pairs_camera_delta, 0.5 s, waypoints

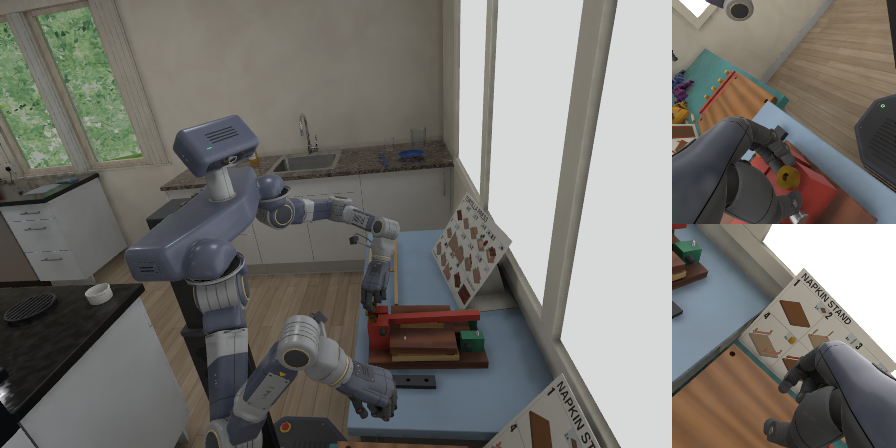R 77 360 724, 13 89 43, 99 -13 -2, 18, tips 15 24 125, 16 69 125, 7 44 74, -10 40 66, -22 39 59. L 116 249 1174, 13 89 44, 46 -45 77, 25, tips 14 -27 125, 24 -68 125, 6 -67 125, -9 -40 62, -22 -40 56. Base. Camera 887, -13 -89 -43

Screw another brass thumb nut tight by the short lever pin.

R: position x=+0 y=+0 z=+0 grip=-1 thumb thumb_x=+0 thumb_y=-1 thumb_z=+0 index index_x=+0 index_y=+0 index_z=+0 middle middle_x=+0 middle_y=+0 middle_z=+0 ring ring_x=+0 ring_y=+0 ring_z=+0 little little_x=+0 little_y=+0 little_z=+0 | L: position x=-3 y=+1 z=+1 rotation rx=-7.5 ry=-53.8 rz=-26.0 grip=-3 thumb thumb_x=+1 thumb_y=-3 thumb_z=+0 index index_x=+0 index_y=+3 index_z=+0 middle middle_x=+0 middle_y=+1 middle_z=+0 ring ring_x=-1 ring_y=+0 ring_z=+4 little little_x=+0 little_y=+0 little_z=+4 | base forward=+0 left=+0 turn_left=+0.0
